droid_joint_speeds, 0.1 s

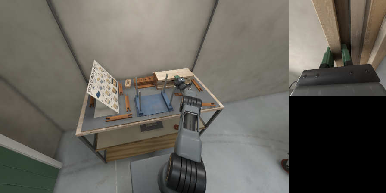R joints 31 80 44 -47 -45 127, 775 -308 120, 100 2 0, 0 0 -100, 24. Torso joints 497. Base. Head -12 46. Camera 19 150 727, 68 -14 -72, -20 -98 0

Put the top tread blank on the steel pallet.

[0.00, -0.22, 0.22, 0.00, -0.01, 0.00, 1.00, 0.001, 0.000, 0.000, 0.00, 0.00, 0.00]
